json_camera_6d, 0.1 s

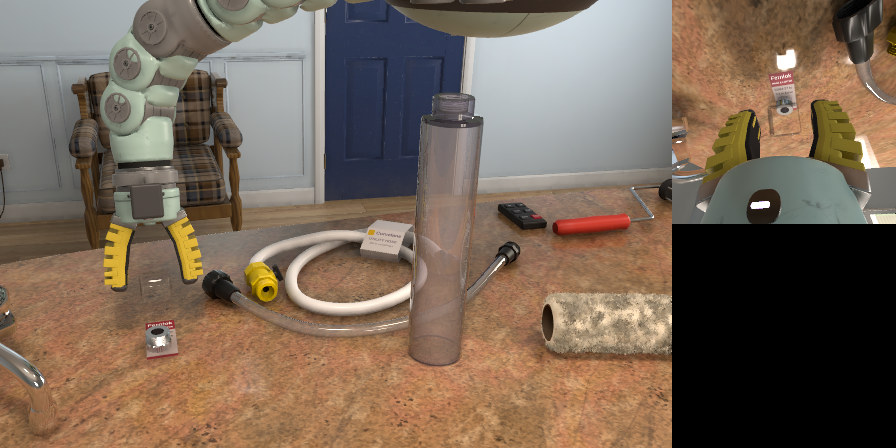R -204 58 732, 6 99 11, 96 -9 26, 54. Camera 403, 1 -93 -38
{"arm": {"position": [-0.204, 0.058, 0.732], "rotation": [-0.269, -0.092, 0.959, 0.961, -0.088, 0.262], "gripper": 0.054}}

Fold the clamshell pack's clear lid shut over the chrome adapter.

{"arm": {"position": [-0.203, 0.059, 0.730], "rotation": [-0.273, -0.138, 0.952, 0.961, -0.084, 0.264], "gripper": 0.053}}
